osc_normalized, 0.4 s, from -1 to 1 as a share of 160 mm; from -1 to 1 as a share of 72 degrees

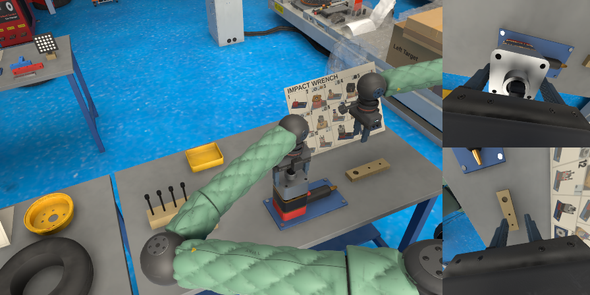R 611 -196 171, 0 0 -100, 98 -19 0, 34. L 600 135 168, 0 -1 -100, -20 -98 1, 92. Camera 3 675 1035, 66 -33 -67, -52 -85 -9

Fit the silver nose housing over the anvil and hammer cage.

[0.000, 0.000, 0.000, 0.000, 0.000, 0.000, 0.39, -0.001, -0.001, -0.028, 0.002, -0.002, 0.002, -0.45]
